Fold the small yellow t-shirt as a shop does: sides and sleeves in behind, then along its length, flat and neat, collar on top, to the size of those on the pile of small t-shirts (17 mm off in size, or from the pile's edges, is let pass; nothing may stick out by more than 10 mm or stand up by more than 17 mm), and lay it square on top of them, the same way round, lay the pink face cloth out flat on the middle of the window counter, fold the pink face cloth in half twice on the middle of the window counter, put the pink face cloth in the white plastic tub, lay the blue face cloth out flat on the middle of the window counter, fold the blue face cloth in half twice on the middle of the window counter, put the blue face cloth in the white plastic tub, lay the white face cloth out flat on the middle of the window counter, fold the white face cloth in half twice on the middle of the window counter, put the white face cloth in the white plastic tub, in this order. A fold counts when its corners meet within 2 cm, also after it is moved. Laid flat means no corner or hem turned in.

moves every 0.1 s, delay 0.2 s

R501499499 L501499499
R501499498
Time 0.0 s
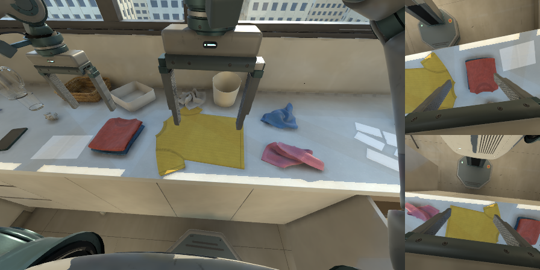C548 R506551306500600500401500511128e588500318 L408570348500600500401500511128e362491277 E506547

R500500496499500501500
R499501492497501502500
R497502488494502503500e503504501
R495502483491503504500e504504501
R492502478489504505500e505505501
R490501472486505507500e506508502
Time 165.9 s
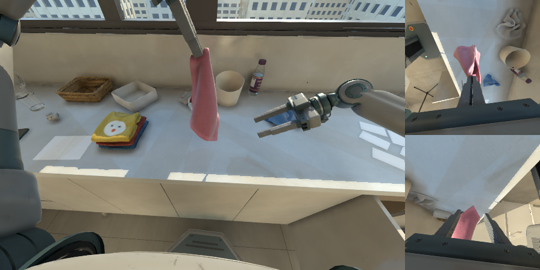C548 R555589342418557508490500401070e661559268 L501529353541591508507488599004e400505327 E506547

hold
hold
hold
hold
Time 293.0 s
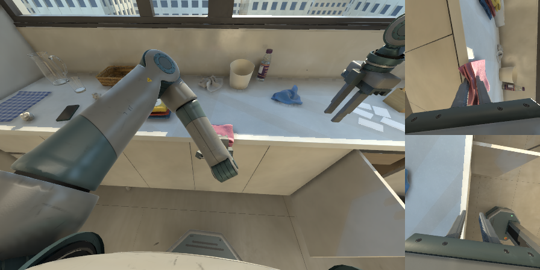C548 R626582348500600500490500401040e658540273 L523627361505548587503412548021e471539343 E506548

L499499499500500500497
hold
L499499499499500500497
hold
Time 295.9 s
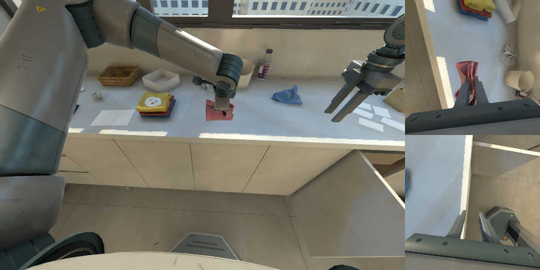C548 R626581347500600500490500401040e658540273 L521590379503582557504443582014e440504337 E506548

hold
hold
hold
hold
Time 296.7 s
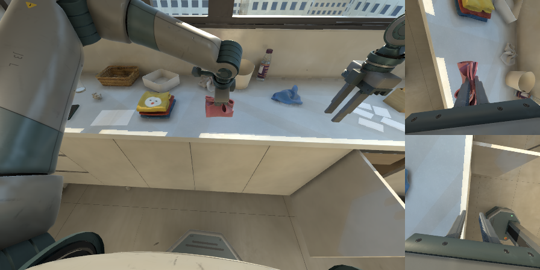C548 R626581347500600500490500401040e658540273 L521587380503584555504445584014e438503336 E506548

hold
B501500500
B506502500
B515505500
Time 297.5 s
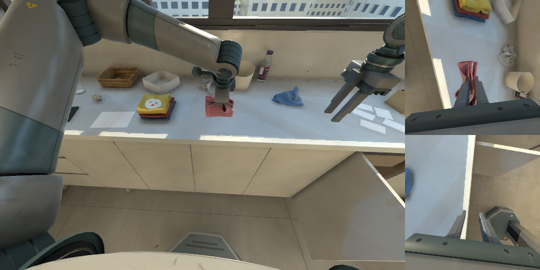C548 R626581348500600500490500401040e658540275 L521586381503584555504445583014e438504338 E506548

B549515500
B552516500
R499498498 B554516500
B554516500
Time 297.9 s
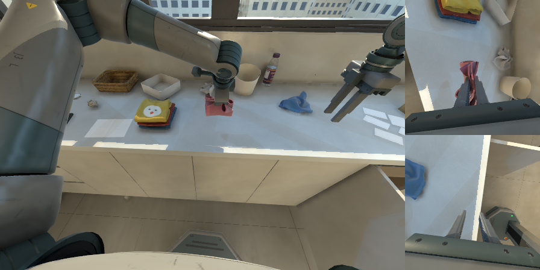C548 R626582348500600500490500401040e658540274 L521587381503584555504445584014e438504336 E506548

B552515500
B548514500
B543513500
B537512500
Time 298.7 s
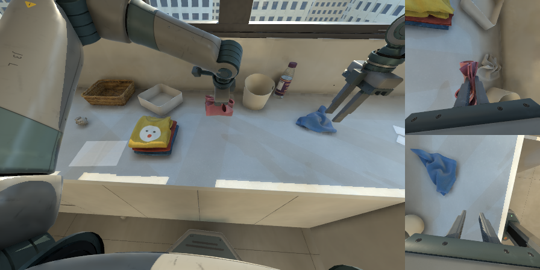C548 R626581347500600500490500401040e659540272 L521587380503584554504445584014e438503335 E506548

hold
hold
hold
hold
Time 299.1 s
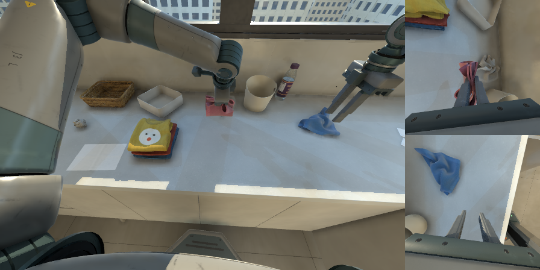C548 R626581347500600500490500401040e658540272 L521586380503584555504445584014e438503336 E506548

hold
hold
hold
hold
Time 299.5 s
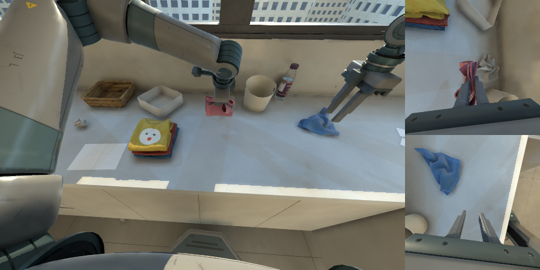C548 R626582347500600500490500401040e658540273 L521587380503584554504445584014e438503336 E506548

L499499499
hold
hold
hold
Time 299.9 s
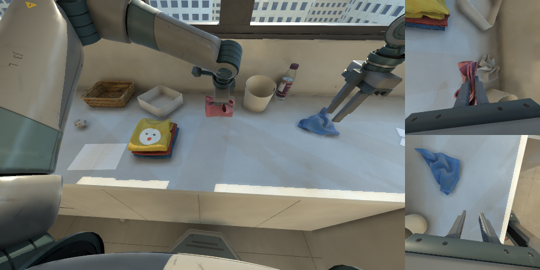C548 R626581347500600500490500401040e658540273 L521587380503584555504445584014e438503336 E506548

hold
hold
L495496500499497498500
L490493502498494497500
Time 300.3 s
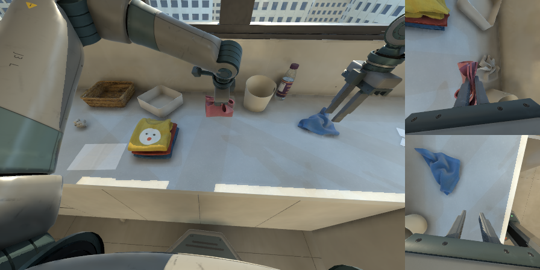C548 R626581347500600500490500401040e658540273 L521587380503584555504445584014e438503336 E506548

L486491504497491495500
L485490504496490494500
L483489505496488494500
L482488506496487493497
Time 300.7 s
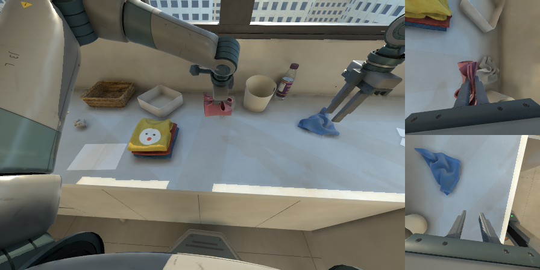C548 R626581347500600500490500401040e658540273 L519585381502585553498447585014e436503336 E506548

R499499499 L481488506496487493500
L480487507496486492500
L479487508495485492497
L478486509495484492500
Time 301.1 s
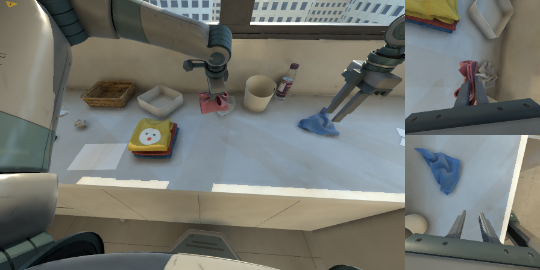C548 R626581347500600500490500401040e658540273 L513582383501587550482452586014e430503335 E506548

L477487509495484491500e483500497
L476487510495483491500
L475487511495483490497
L474488512494482490500
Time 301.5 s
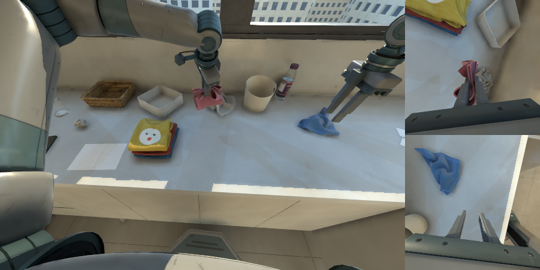C548 R626582347500600500490500401040e658540273 L506578387501590545463459583014e424503334 E506548

L473489512494481490500
L472490513494481490497
L472491514494480489500
L470493515494480489500
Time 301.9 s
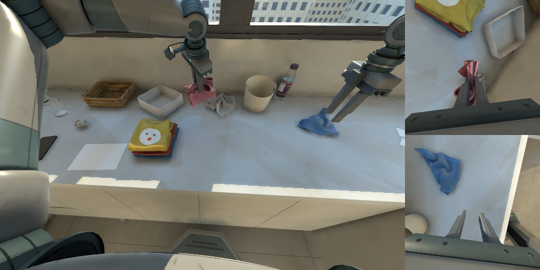C548 R626582347500600500490500401040e658540273 L498574391503592539442470576014e417504333 E506548

L469494516495479490497e484506497
L468496516496478490500e484505496
L468496517497477491500
L466496518497477491497
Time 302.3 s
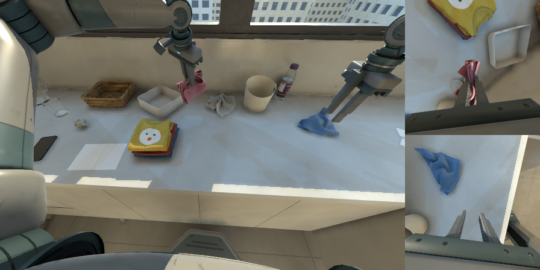C548 R626582347500600500490500401040e658540273 L489572396506594533423483561014e410507332 E506548

L465496519497477491500
L464496520496477491500
L465497521496477491500
L465497522497477491500
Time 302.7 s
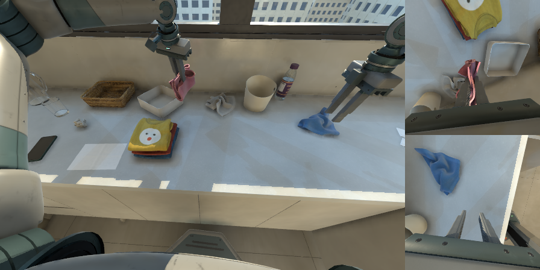C548 R626581347500600500490500401040e658540273 L478570403507595531408494539013e404508330 E506548

L466497522497477491500e493507500
L467497522497477491497e496506501
L469497522497477491500e499506502
L471498522497477491500e501506503
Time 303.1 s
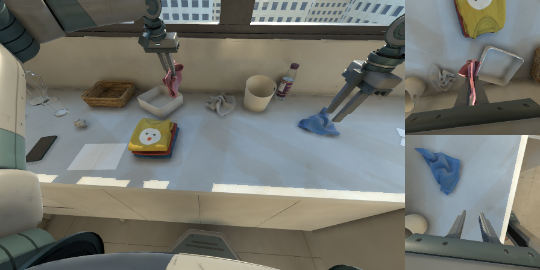C548 R626581347500600500490500401040e659540273 L467570410509595529401506513013e400511330 E506548

L474498522497478491500
L476498522497479491500
L478499521497479492500
L480500521498480492500
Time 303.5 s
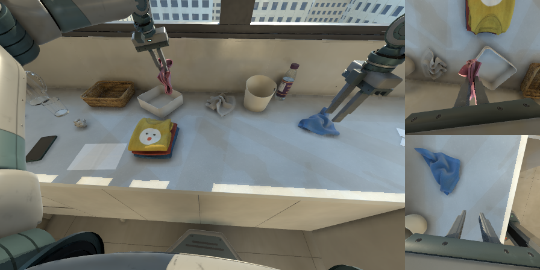C548 R626581347500600500490500401040e659540273 L457569418512595528402516486013e399512330 E506548

L483501521498480492500
L484502521498481492500
L486503520498482492500
L487504520498483492500
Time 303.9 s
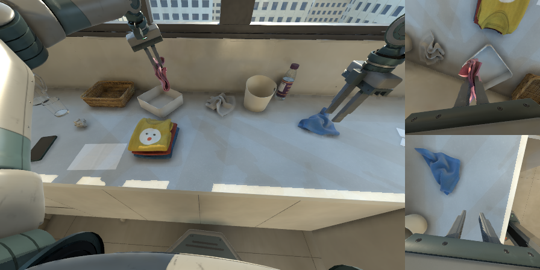C548 R626581347500600500490500401040e659540273 L450569426514595527410524463013e401515332 E506548

L488506519499483492500
L488506519499484493500
L490506517499485493500
L492506517499486494500
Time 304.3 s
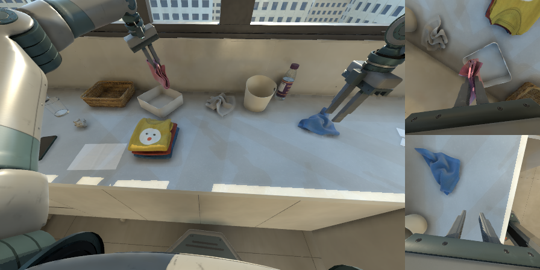C548 R626581347500600500490500401040e659540273 L446571433518594528422531445013e405519335 E506548

L493505516499486494500
L493506515499487495500
L494505513499488495500
L494504512499490496497
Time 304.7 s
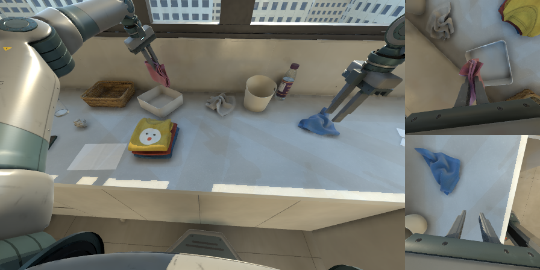C548 R626581347500600500490500401040e659540273 L443573440520594529435535432013e409522337 E506548

L497503507499493497500
L498501503
hold
hold
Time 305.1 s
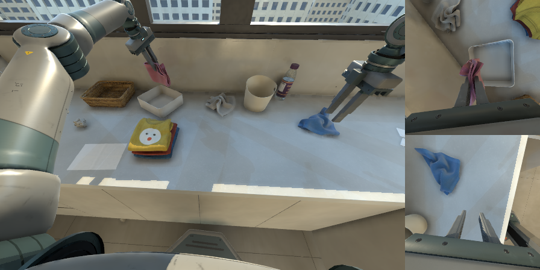C548 R626581347500600500490500401040e659540273 L441575444521593530446537424013e415525340 E506548

hold
hold
hold
hold
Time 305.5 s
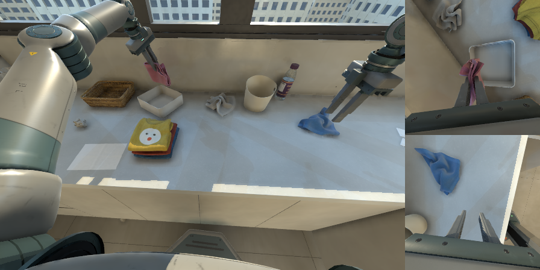C548 R626581347500600500490500401040e659540273 L441575445521593530447537424013e416525340 E506548

hold
L499499496
hold
L499499496
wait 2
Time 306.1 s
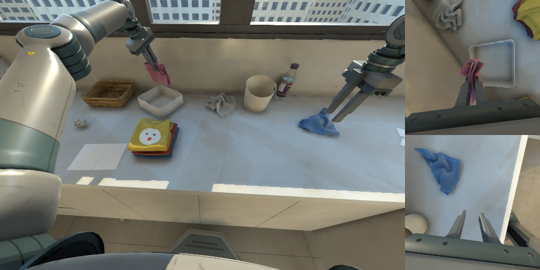C548 R626581347500600500490500401040e659540273 L441575445521593530447537424013e415525340 E506548

hold
hold
hold
hold
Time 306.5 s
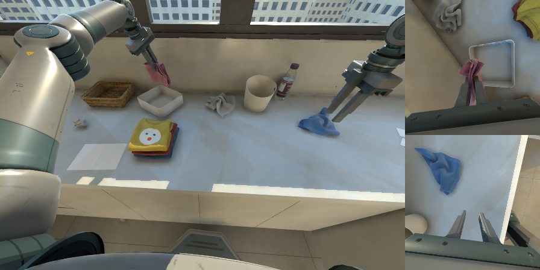C548 R626581347500600500490500401040e659540273 L441575444521593530447537424013e415525340 E506548

L504505500501500499500
L508512502502500499500
L512520504503499498500e501511504
L513526505503499498500e500514503
L512530505503499497500e500515504
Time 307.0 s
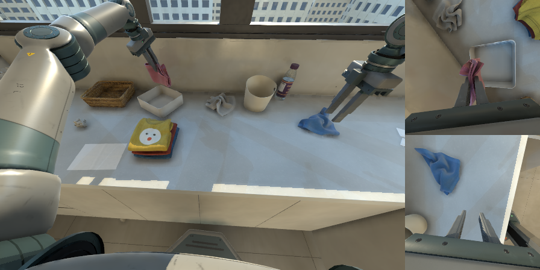C548 R626581347500600500490500401040e659540273 L443577445522593531447538424013e415526340 E506548

L510532505503500498500e501519504
L507533504502500498500e503521505
L505533504502500499500
L503529503
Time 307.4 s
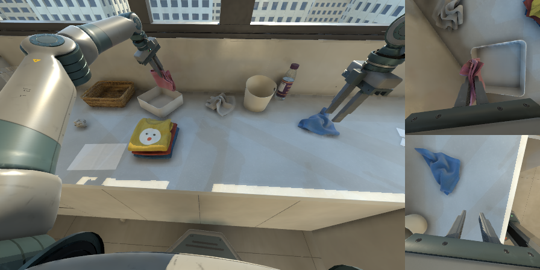C548 R626581347500600500490500401040e659540273 L447586447524591534448541425013e413530340 E506548

L502524502502500499500
L501515500
hold
hold
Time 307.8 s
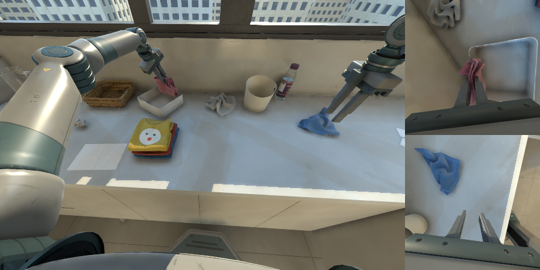C548 R626582347500600500490500401040e659540273 L449597449524590535448543426013e413536341 E506548

hold
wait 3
L500498499
hold
hold
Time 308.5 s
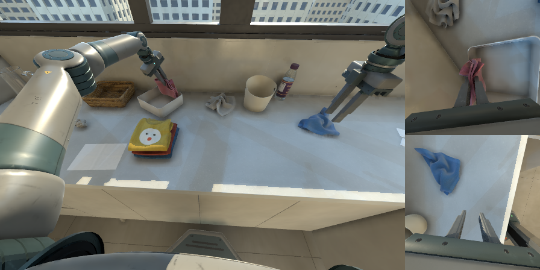C548 R626582347500600500490500401040e659540273 L449599449525590536448544426013e412537341 E506548

hold
L498503497
L497508496
L496512494
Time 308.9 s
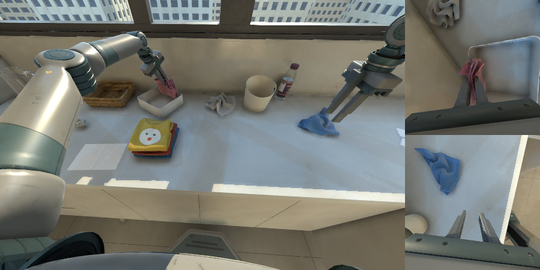C548 R626582347500600500490500401040e659540273 L449599449525590536448544426013e412537341 E506548

L495514492
L493515489
L491516487
L490515485
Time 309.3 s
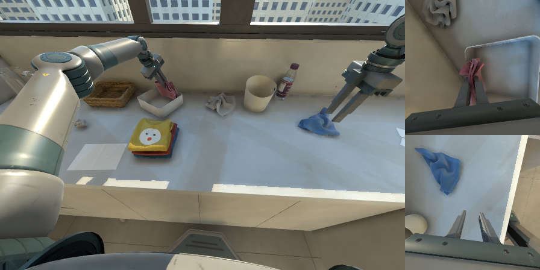C548 R626582347500600500490500401040e659540273 L448603448525590536448544426013e410539341 E506548

L488514483e481503494
L489513482
L489513482
L490513484
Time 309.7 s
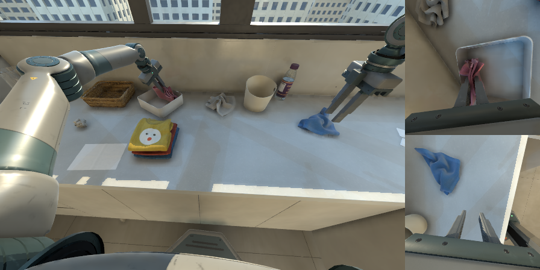C548 R626582347500600500490500401040e659540273 L445609443525590536448544426013e402540338 E506548

L490512485
L491510488
L493508489
L496505492499500499500
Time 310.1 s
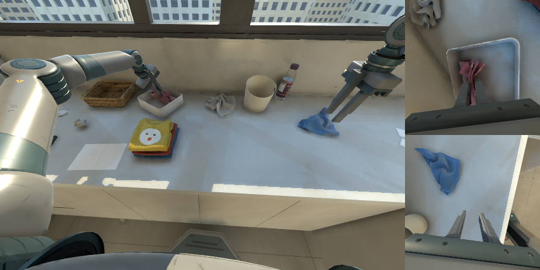C548 R626582347500600500490500401040e659540273 L441613438525590536449544426013e395540335 E506548

hold
hold
L499499499500500500500
hold
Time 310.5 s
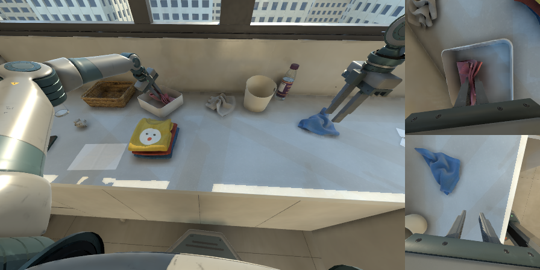C548 R626582347500600500490500401040e659540273 L440615436525590535449544426013e392541333 E506548

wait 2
L498501496
L497504494
L494508491
L493510490
L493510490
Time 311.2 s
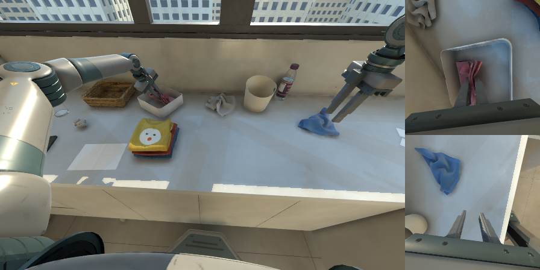C548 R626582347500600500490500401040e659540273 L439616436525590535448543426013e391542333 E506548

L494509489
L494508490
L495507491
hold
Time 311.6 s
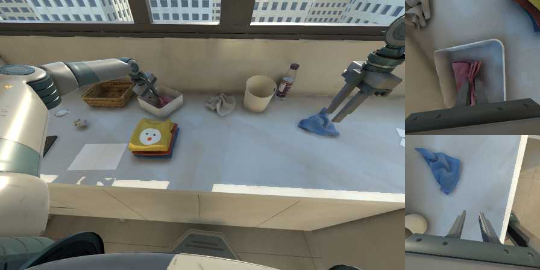C548 R626582347500600500490500401040e659540273 L437620433525590536449543426013e388543331 E506548

hold
L499500498
hold
hold
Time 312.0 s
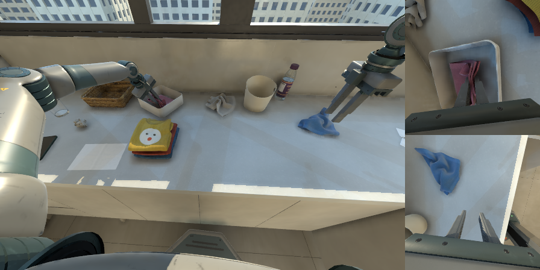C548 R626582347500600500490500401040e659540273 L436622431525590535449543426013e386544330 E506548

L499499498498500502504
L498498498496500503508e514494508
L498498497495500504500
L498498496494500504504
L498498495494500505500
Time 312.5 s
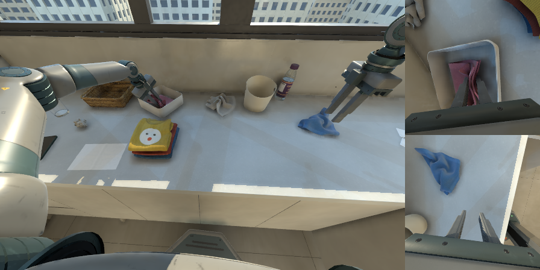C548 R626582347500600500490500401040e659540273 L436622431524591534448541425022e387543331 E506548

L497499494493500505500
L496499494492500505500
L496499494491500506500
L496499493491500507500
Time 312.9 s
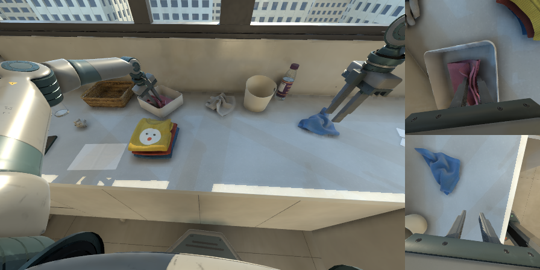C548 R626581347500600500490500401040e659540273 L435622430519594527446533423026e391541333 E506548

L496499492490500507503
L495499492490500507500
L495499492491500506497
L495498492493500505500
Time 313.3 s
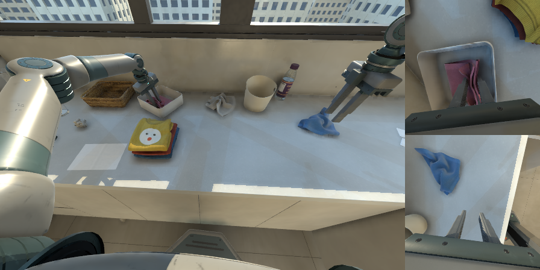C548 R626582347500600500490500401040e659540273 L434622428512598517444521420029e398540336 E506548

L495496492495500504500
L496493494496500503500
L497490495
L498485497
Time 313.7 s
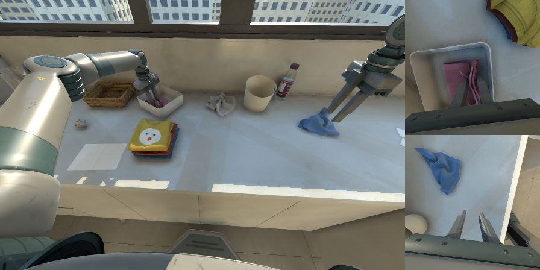C548 R626582347500600500490500401040e659540273 L432621426506600508443510418026e404540339 E506548

L500481498500500501503
L500475499
L500473498500500500497
L499479498
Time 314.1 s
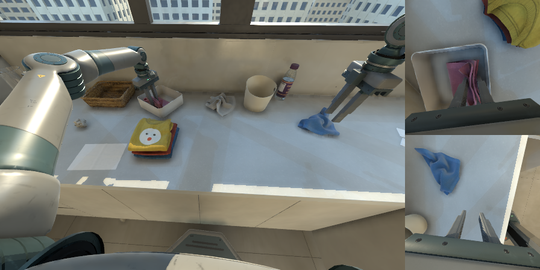C548 R626582347500600500490500401040e659540273 L432617425504600506443507418029e405538339 E506548

L499488498
hold
hold
hold
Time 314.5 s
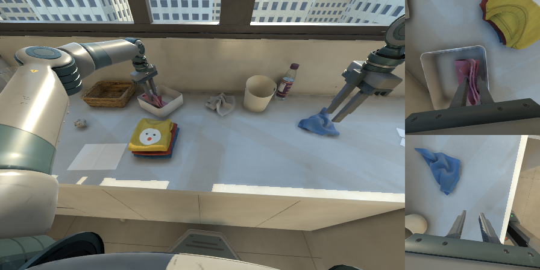C548 R626582347500600500490500401040e659540273 L432610425504600506443507418026e405535339 E506548

L500499499500500500503
hold
L499499499500500500497
L499499498
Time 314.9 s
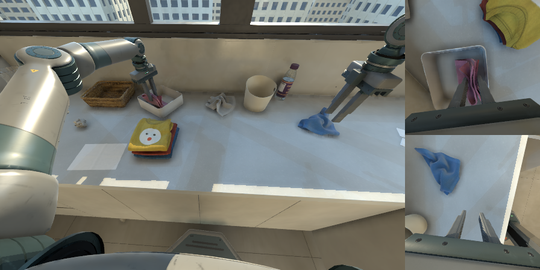C548 R626582347500600500490500401040e659540273 L432610425504600506443507418029e405535339 E506548

hold
hold
hold
hold
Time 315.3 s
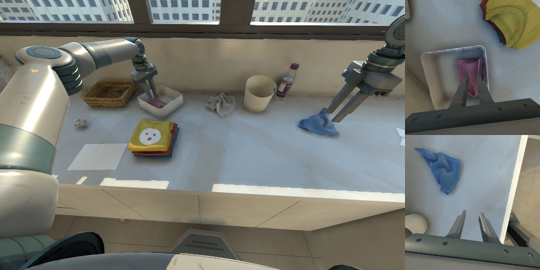C548 R626582347500600500490500401040e659540273 L432610425504600505443507418026e405535339 E506548

L500499499500500500503
hold
hold
hold
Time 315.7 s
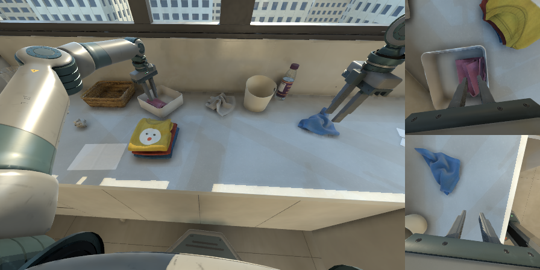C548 R626582347500600500490500401040e659540273 L432610425504600505443507418029e405535339 E506548

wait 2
L501500500501500503495
L503499502502500505488
L506499504504500508500
L507499506504499510493e520494505
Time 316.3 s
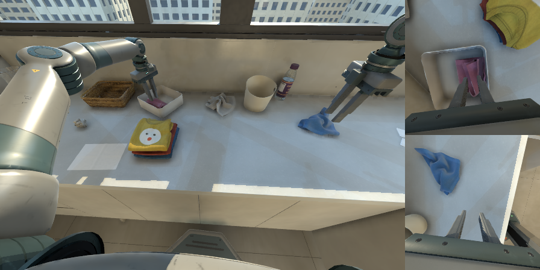C548 R626581347500600500490500401040e659540273 L432610425502600506443506418017e406535339 E506548

L507499507505499512500e523493506
L508499508505499513490e526495506
L508498509506500514500e527496507
L509500509506500514500e531498509
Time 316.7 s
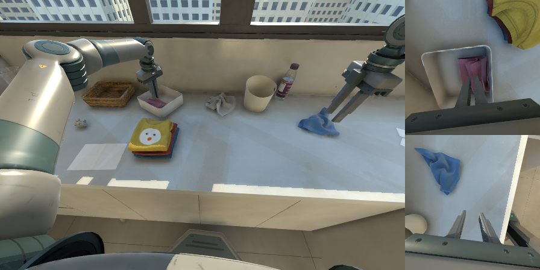C548 R626581347500600500490500401040e659540273 L434610428491599511443503418000e410533340 E506548

L508506510503500514500
L508514510500500514500
L507523509498500512500
L505529507497500511500
